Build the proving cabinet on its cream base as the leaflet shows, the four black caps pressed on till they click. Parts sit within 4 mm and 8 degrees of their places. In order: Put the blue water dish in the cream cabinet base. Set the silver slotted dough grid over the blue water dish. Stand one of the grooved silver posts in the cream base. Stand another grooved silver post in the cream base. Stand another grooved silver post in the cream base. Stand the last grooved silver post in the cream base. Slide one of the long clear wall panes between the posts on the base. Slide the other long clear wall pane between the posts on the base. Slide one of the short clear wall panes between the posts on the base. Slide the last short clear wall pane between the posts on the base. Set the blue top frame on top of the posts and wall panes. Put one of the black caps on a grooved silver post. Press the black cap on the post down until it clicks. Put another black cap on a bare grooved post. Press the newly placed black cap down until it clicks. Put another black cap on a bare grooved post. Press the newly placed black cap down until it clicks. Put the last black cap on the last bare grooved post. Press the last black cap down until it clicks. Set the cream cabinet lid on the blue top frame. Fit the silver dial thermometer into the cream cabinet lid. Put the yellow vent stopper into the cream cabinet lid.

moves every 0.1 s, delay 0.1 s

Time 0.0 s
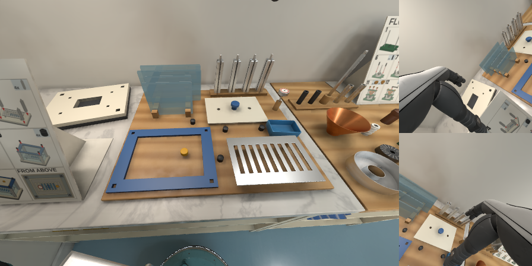C550 R523502329500600500517500599096t515488623i521606624m504606625e575484269 L409502314500600500483500401096t515512623i521394624m504394625e371512267 E510549

hold
R500497499 L500498499
R500492498e499501506 L500492498e500493498
R499484498501500500500e498499509 L500484498501500500500e500485497
R499478498e496493506 L500478498e500479496
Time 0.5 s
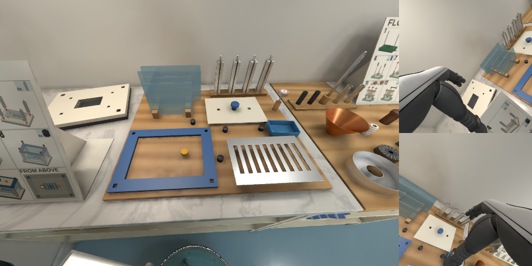C550 R523501330500600500517500599096t515488623i521606624m504606625e575486271 L409501315500600500483500401096t515512623i521394624m504394625e371513267 E510549

R500474498e492489503 L499475498e502476498
R500474500e490488502 L499474499e504477500
R500477501e491488501 L500477500e503479501
R500479500e493487500 L500479500e502480499
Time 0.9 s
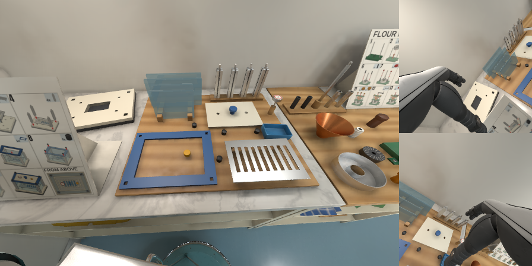C550 R524499334500600501517499599096t515488623i521606624m504606625e573491278 L409500319500600501483501401096t515512623i521394624m504394625e373512271 E510549

R500480499e494486499 L500479500e501480498
R500480500e494485498 L500479500e502480499
R500480501e494485498 L500480501e502480499
R500481501e494486499 L500481501e501481499
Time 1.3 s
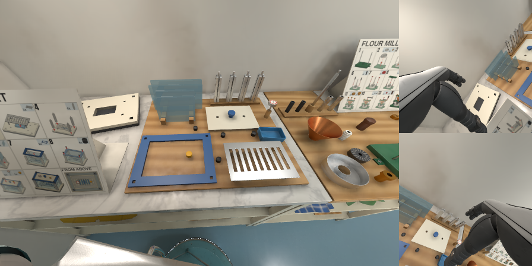C550 R525499338500600501517499599096t515488623i521606624m504606625e571494282 L410500324500600501483501401096t515512623i521394624m504394625e375513275 E510549

R500479501e493485499 L500479501e502479499
R500479501e492485499 L500479501e502479499
R500481501e492486499 L501480501e502479499
R500483502e493489500 L501482502e502481499
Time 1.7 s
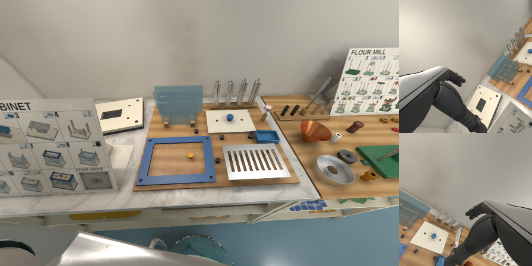C549 R525500343500600500517500599096t515488623i521606624m504606625e569498285 L411501328500600501483501401096t515512623i521394624m504394625e376513279 E510549

R500487502e494492502 L500487502e500484498
R500494502499500500500e496498504 L500494502499500500500e498490497
Re497502504 Le500497499
R500501501
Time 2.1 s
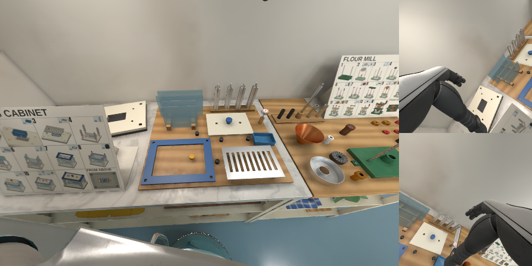C549 R526503347500600500517500599096t515488623i521606624m504606625e567502289 L412504332500600500483500401096t515512623i521394624m504394625e377515282 E510549

hold
hold
hold
E490499
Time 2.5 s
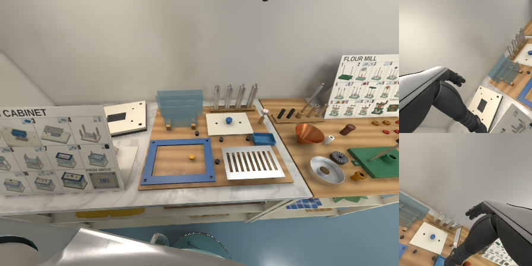C550 R526503347500600500517500599096t515488623i521606624m504606625e566502289 L412503332500600500483500401096t515512623i521394624m504394625e377514282 E510549

E464496
E432492
E406490
E398489
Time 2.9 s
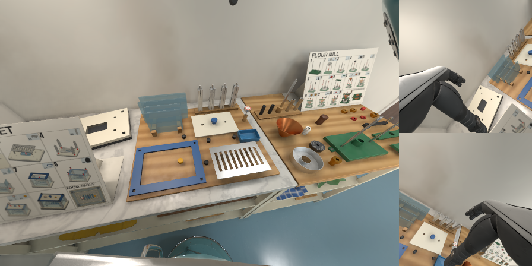C548 R506503350500600500499500600096t515488623i521606624m504606625e555502301 L396503315500600500501500400096t515512623i521394624m504394625e371514259 E500548

E411490
E442493
hold
hold
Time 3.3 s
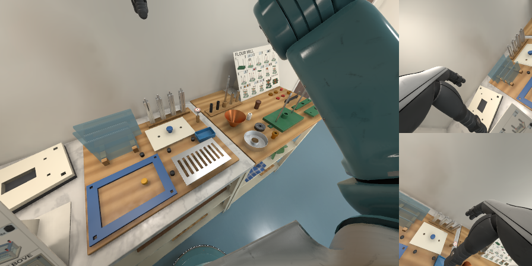C546 R465504345500600500464500593096t515488623i521606624m504606625e529503316 L374504274500600500536500407096t515512623i521394624m504394625e370515213 E479546

hold
hold
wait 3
R501501503501500500500
R503503510503500501500
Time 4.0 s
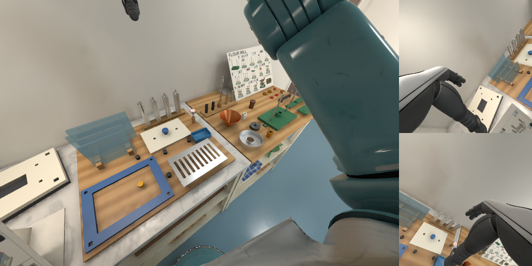C546 R463504344500600500462500593096t515488623i521606624m504606625e527503317 L373504271500600500538500407096t515512623i521394624m504394625e371515210 E478546

R507508520506501501500e517503508
R511515530509501501500e528503511
R516524537510500501500e536507514
R520537540509498500500e542514516
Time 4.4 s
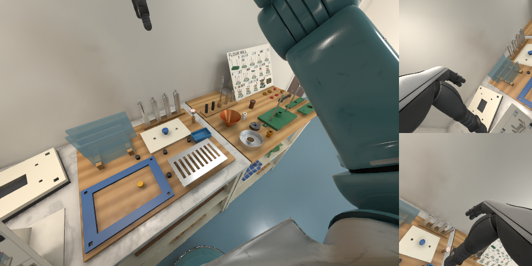C546 R466509355499599510463490592096t515488623i521606624m504606625e534504320 L373504271500600500538500407096t515512623i521394624m504394625e371515210 E478546

R526551540507496498500e550516514
R532564535504496498500e554518511
R537574526499495498500e553519507
R539580515494494498500e552520502
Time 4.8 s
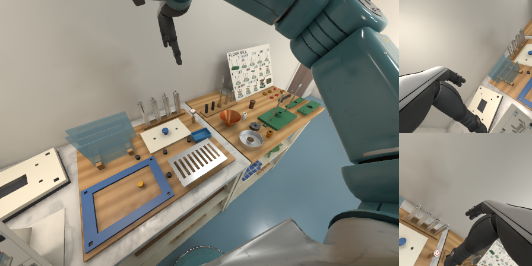C546 R478532371501598519458483589096t515488623i521606624m504606625e554511326 L373504271500600500538500407096t515512623i521394624m504394625e370515210 E478546

R539580504491495499500e548519498
R536572494490496500500e542516495
R531558488490497501500e533513494
R522542488491498501500e523512495
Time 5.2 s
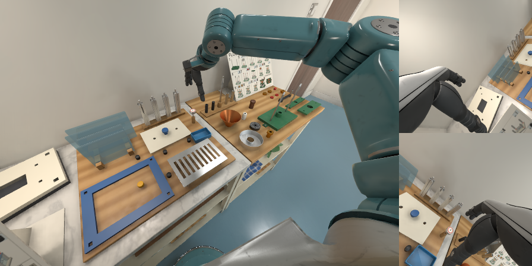C546 R494565371501600507452495587096t515488623i521606624m504606625e574519326 L373504271500600500538500407096t515512623i521394624m504394625e370515210 E478546

R512524492e513507497
R504509497498500500500e505503499
Re501499499
hold
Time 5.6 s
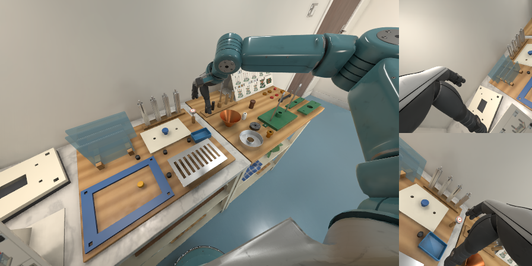C546 R498573368500600500451500587096t515488623i521606624m504606625e581522324 L373504271500600500538500407096t515512623i521394624m504394625e371515210 E478546

hold
hold
R500501500 L501500501
R500510500t500506501i500494501m500494500 L507505505500499500500e500499497
R500522500t500511501i500489501m500488500 L514510512500498500500e501497497
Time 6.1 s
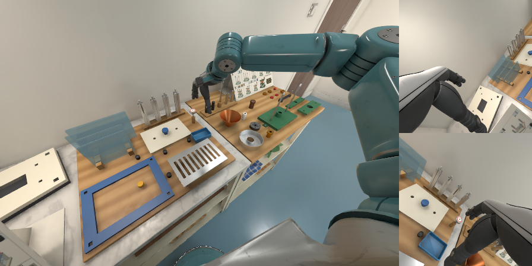C546 R498573368500600500451500587096t515488623i521606624m504606625e580521324 L374504271500600500538500407096t515512623i521394624m504394625e371515210 E478546

R500534500t500511501i500488501m500488500 L522516519500497500500
R500542500t500512500i500488500m500488500 L529521525500497500500
R500545501500500501500t500504500i500498500m500499500 L533525529500496500500
R500543500t500516500i500491500m500495500e498516503 L535526530501496500500
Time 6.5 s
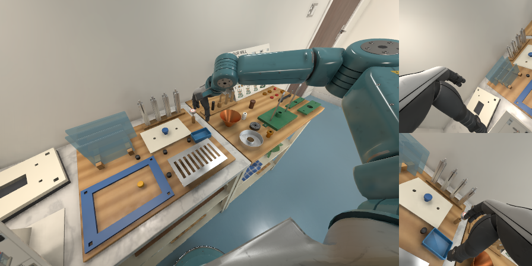C546 R498586368500600500451500587076t515501624i521591626m504593625e580527326 L382510279500600499541500409096t515512623i521394624m504394625e371514212 E478546

R500531500t500504500i500497500m500496500e498511502 L537527530501496500500
R500518500t500510500i500494500 L537527531500495499500
R500512500t500497500i500501500m500497500 L537527531500495499500
R500511500 L536526531500496500500
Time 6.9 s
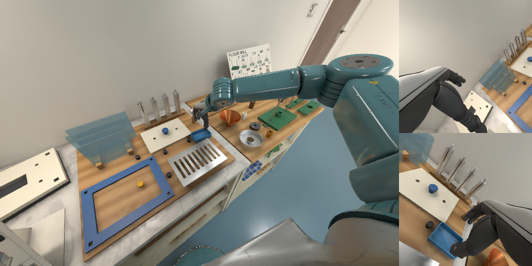C546 R498600368500600500451500587061t515510625i521585626m504588625e579533327 L398522292500600500547500412096t515512623i521394624m504394625e372513222 E478546

R500510500 L536526530501496500500e512494532
R500509500 L534525529501496500500
R500507500 L530521525501496500500
R500506500 L525518521500497499500
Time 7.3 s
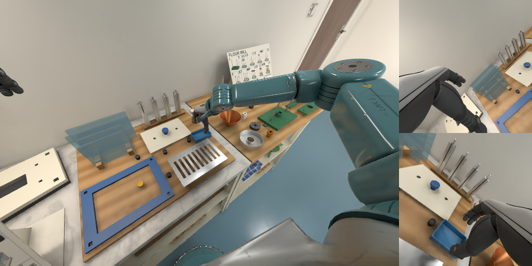C546 R498604368500600500451500587063t515508625i521586626m504586625e578535327 L413533305499600500553500415096t515512623i521394624m504394625e377511236 E478546

R500505500 L519514516500498499500
R500505500 L514511512
L508506506501499500500
hold
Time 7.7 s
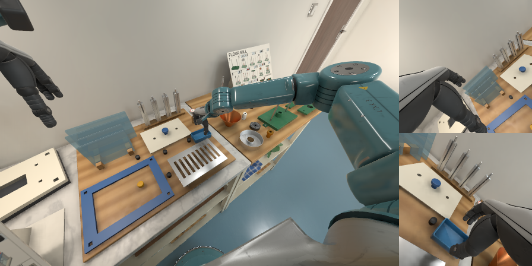C546 R498607368500600500451500587063t515508625i521586626m504586625e578536327 L421539312500600500556500417096t515512623i521394624m504394625e382511246 E478546

L500500500500500500500
hold
R500502500
R500511500
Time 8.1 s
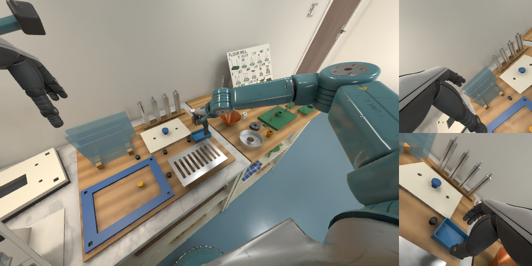C546 R498607368500600500451500587063t515508625i521586626m504586625e578537327 L422540313500600500556500417096t515512623i521394624m504394625e382511247 E478546

R500519499t500502500i500498500m500497500
R500520499t500504500i500496500m500495500
R500517500500499500500m500495500
R500510500t500504500i500496500m500495500
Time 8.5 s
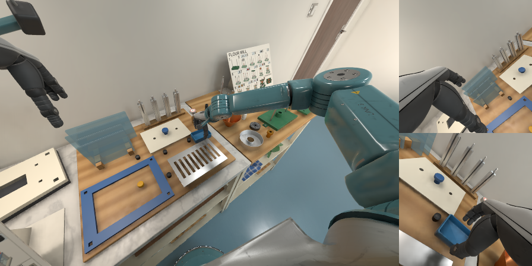C546 R498613368500600500451500587059t515509625i521585626m504584625e577540328 L422540313500600500556500417096t515512623i521394624m504394625e382511247 E478546

Rt500504500i500496500m500495500
Rt500499500i500496500m500498500
Ri500495500m500501500
Rt500503500i500499500m500498500
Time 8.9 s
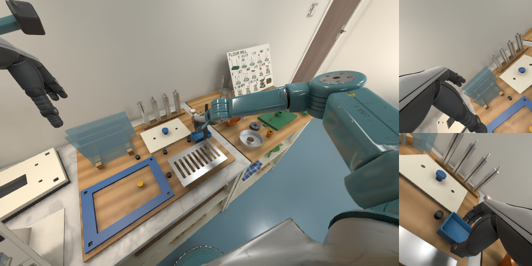C546 R498616368500600500450500587054t515511625i521580626m504580626e577541328 L422540313500600500556500417096t515512623i521394624m504394625e382511247 E478546

Rt501512499i500495499m500496499
R500498500t501519498i500491499m500493499
R501487500500501500500t501520497i500489498m500493498e500490500
R501474502500502500500t501520497i500488498m500492498
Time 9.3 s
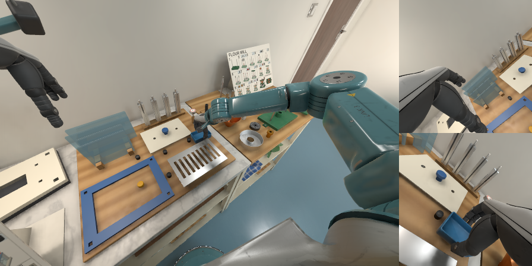C546 R498615368500600500450500587051t515513625i521579626m504579625e577541328 L422540313500600500556500417096t515512623i521394624m504394625e382511247 E478546

R504461507500505500500i499487498m500491498
R508453511500508500500
R512450516500512500500e505475496
R514451519500515500500
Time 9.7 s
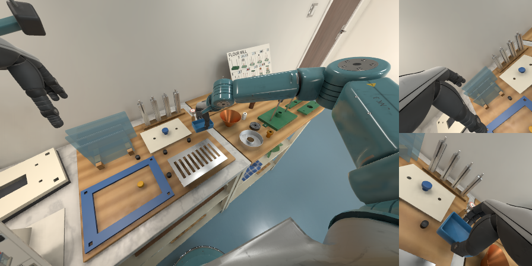C546 R501598371499600500458500591050t515513624i521578625m504579625e579534327 L422540313500600500556500417096t515512623i521394624m504394625e382511247 E478546

R514456519500515499500
R513463516500513499500
R510471513500510500500
R507478510500508500500
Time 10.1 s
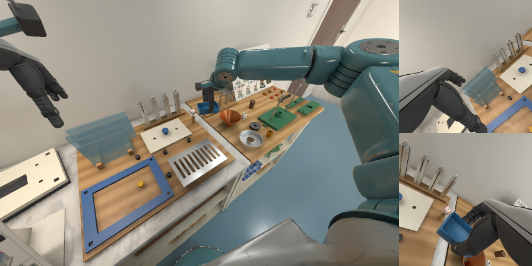C546 R506581379500600500478500597050t515513625i521578625m504579625e580526326 L422540313500600500556500417096t515512623i521394624m504394625e382511247 E478546

R504488506
R501495502
hold
hold
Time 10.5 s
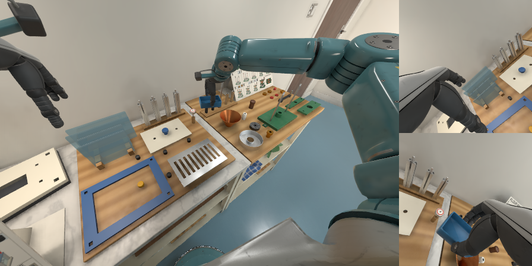C546 R508576381500600500483500598050t515513625i521578625m504579625e579524325 L422540313500600500556500417096t515512623i521394624m504394625e382511247 E478546

hold
B500501505
B501503513
B502506523
B503509532
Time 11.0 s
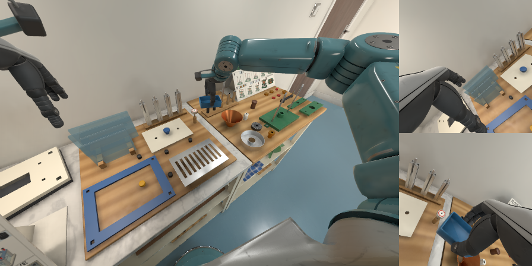C546 R508576381500600500483500598050t515513625i521578625m504579625e579524325 L422540313500600500556500417096t515512623i521394624m504394625e382511247 E478546

Rt500520497i500488498 B504511540
B505513548
B505514555
B505516562
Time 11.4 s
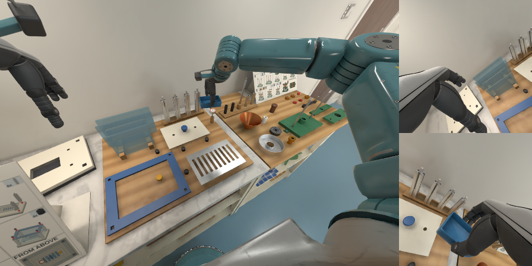C546 R508576381500600500482500598050t515513625i521578625m504579625e579524325 L422540313500600500556500417096t515512623i521394624m504394625e382511247 E478546

B506518568
B506519572
L499500500 B506520575
B506520577
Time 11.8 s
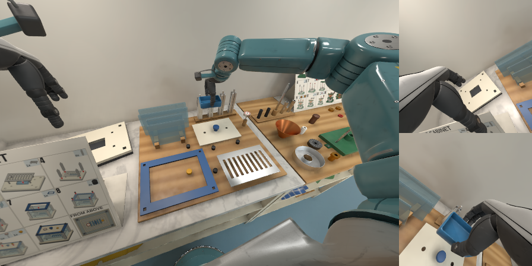C546 R508576381500600500483500598050t515513625i521578625m504579625e579524325 L422540313500600500556500417096t515512623i521394624m504394625e382511246 E478546

B507521579
B507521580
B507521579
B506520576
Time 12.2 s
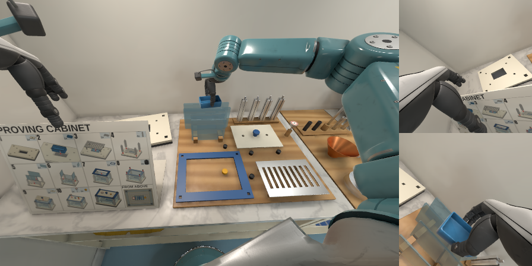C546 R508576381500600500483500598050t515513625i521578625m504579625e579524325 L422540313500600500556500417096t515512623i521394624m504394625e382511246 E478546

B506519573
B506518569
B505517563
B505515557
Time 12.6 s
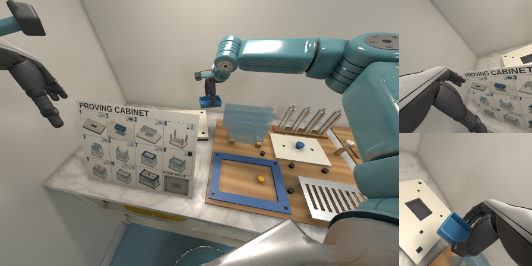C546 R508576381500600500483500598050t515513625i521578625m504579625e579524325 L422540313500600500556500417096t515512623i521394624m504394625e382511247 E478546

B504513551
B504511543
B503509535
B503507526
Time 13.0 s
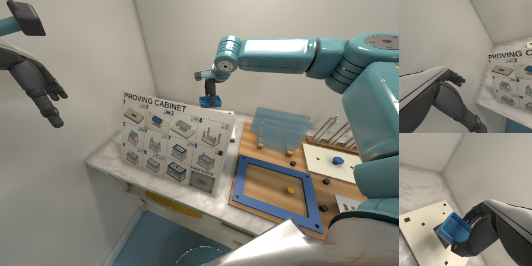C546 R508576381500600500483500598050t515513625i521578625m504579625e579524325 L422540313500600500556500417096t515512623i521394624m504394625e382511247 E478546

B502504517
hold
hold
hold
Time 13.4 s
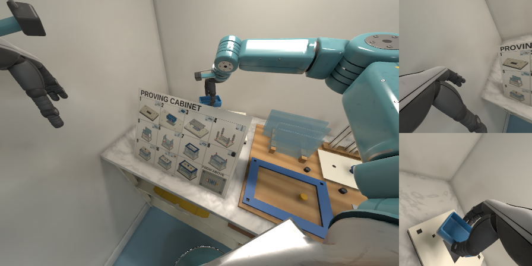C546 R508576381500600500483500598050t515513625i521578625m504579625e579524325 L422540313500600500556500417096t515512623i521394624m504394625e382511247 E478546

hold
hold
R506508505500504500500
R512517510500509500500
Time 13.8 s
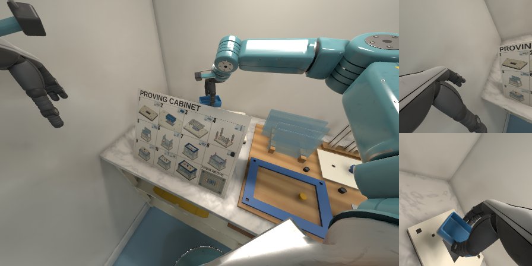C546 R508576381500600500483500598050t515513625i521578625m504579625e579524325 L422540313500600500556500417096t515512623i521394624m504394625e382511247 E478546

R518526516500513500500
R521532519500516500500
R524535521500518500500
R523536520500518500500
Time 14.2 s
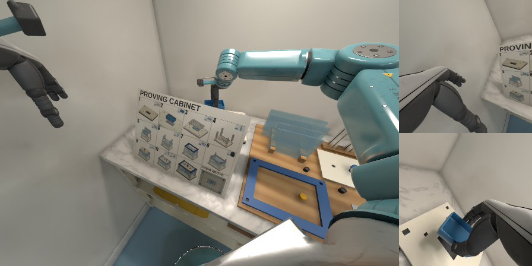C546 R515586387500600500500500600050t515513625i521578625m504579625e579528326 L422540313500600500556500417096t515512623i521394624m504394625e382511247 E478546

R517537514500513500500e494514503
R509535508501507500500e493511503
R503528503e494511503
R501521501
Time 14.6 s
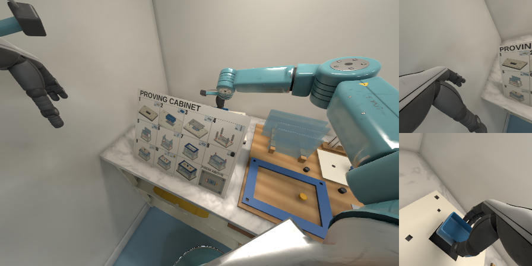C546 R522602393500600500520500598050t515513625i521578625m504579625e576535328 L422540313500600500556500417096t515512623i521394624m504394625e382511247 E478546

R501512500500500500500
hold
hold
hold
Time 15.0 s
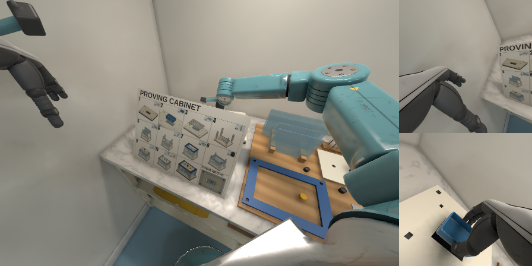C546 R522607393500600500520500598050t515513625i521578625m504579625e575537328 L422540313500600500556500417096t515512623i521394624m504394625e382511247 E478546

R500500500501500500500
R500501498505499502500
R501503496508499504500
R501505496506499503500
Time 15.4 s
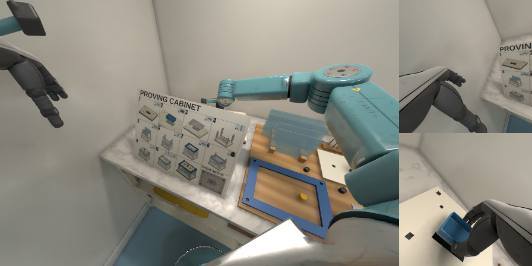C546 R522608393498600505519496598050t515513625i521578625m504579625e576538328 L422540313500600500556500417096t515512623i521394624m504394625e382511247 E478546

R500506498
R499505500501500500500
R500504500
R502503498
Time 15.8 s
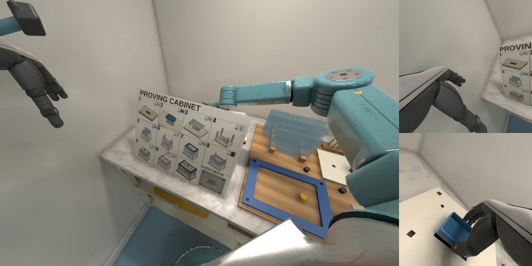C546 R522610393496600509519492598050t515513625i521578625m504579625e579539327 L422540313500600500556500417096t515512623i521394624m504394625e382511247 E478546

R503502497
R502503498498500499500
R500504500497500499500
R498505501496500499500
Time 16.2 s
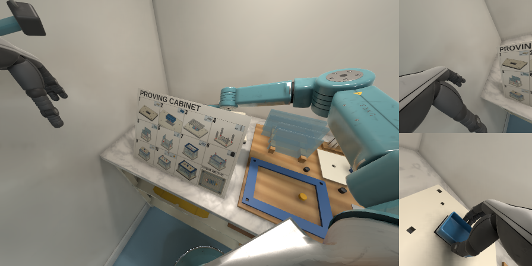C546 R523611392497600507519493598050t515513625i521578625m504579625e579540327 L422540313500600500556500417096t515512623i521394624m504394625e382511247 E478546

R498505501496500498500
R499505501496500498500
R499506501497500499500
R499505502497500499500
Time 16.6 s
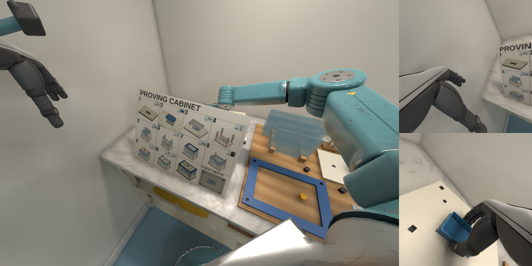C546 R523613392499600502519498598050t515513625i521578625m504579625e576540328 L422540313500600500556500417096t515512623i521394624m504394625e382511247 E478546

R499503501
hold
hold
Rt500510499i500494499m500496499
Rt500501500i500500501m500499500
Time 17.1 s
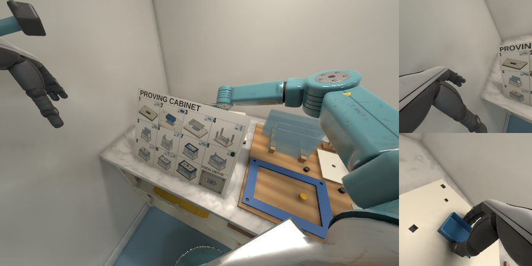C546 R522614392500600500519500598051t515513624i521578625m504579625e574541328 L422540313500600500556500417096t515512623i521394624m504394625e382511247 E478546

Rt500499500i500501500m500501500
Rt500499500i500502500m500502500
Rt500498500i500502500m500502500
Rt500498500i500503500m500503500
Rt500493500i500509500m500509500
Rt500495500i500510500m500510500
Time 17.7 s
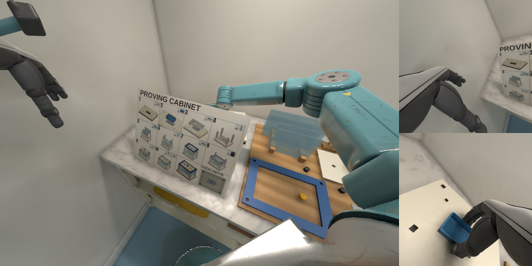C546 R522614392500600500519500598056t515510625i521581625m504581625e574541329 L422540313500600500556500417096t515512623i521394624m504394625e382511247 E478546

Ri500508500m500509500
Ri500502500
Ri500498500
hold
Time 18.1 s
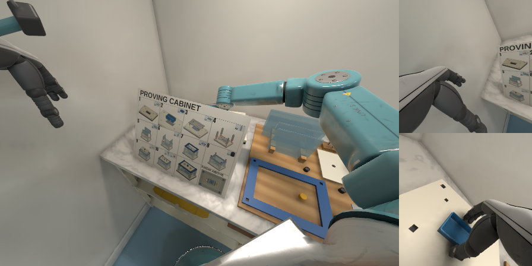C546 R522615392500600500519500598071t515505625i521591626m504591625e575541328 L422540313500600500556500417096t515512623i521394624m504394625e382511247 E478546

R500495500t500493500i500506500m501509500
R500485500t500490500i500510500m501514500
R498473499500499500500m500508500e503484499
R495464495500497500500m500501500
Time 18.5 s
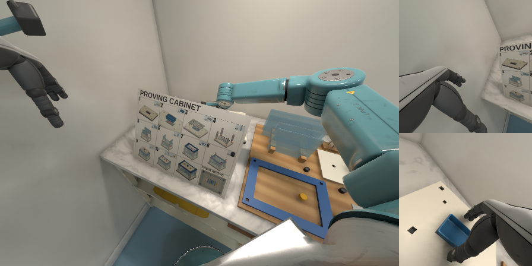C546 R522610392500600500519500598088t515497625i521597626m505602625e575540328 L422540313500600500556500417096t515512623i521394624m504394625e382511247 E478546

R490459490500496500500m500497500
R485459485500494500500m500497500
R482459482500492500500
R482461481499492500500e501480497
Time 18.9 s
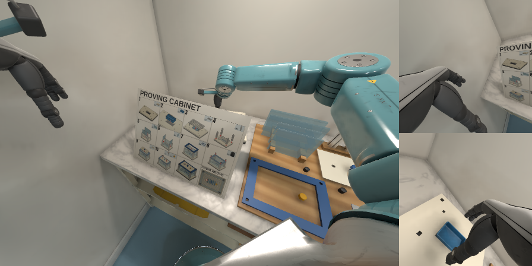C546 R517594387500600501511500599090t515495624i521599626m504600625e577532327 L422540313500600500556500417096t515512623i521394624m504394625e382511247 E478546

R481466481499492500500
R480474481500492499500
R482482482500492499500
R484488484499493500500
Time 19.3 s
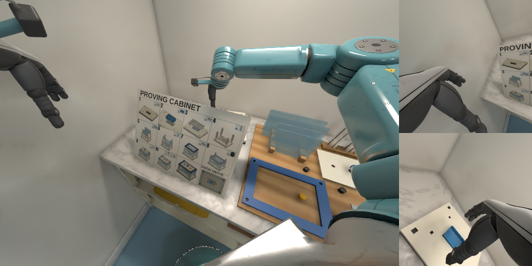C546 R509581379501600501500499600090t515495624i521599626m504599625e577525326 L422540313500600500556500417096t515512623i521394624m504394625e382512247 E478546

R489493489499495500500
R495497495
hold
R500500500500500501500
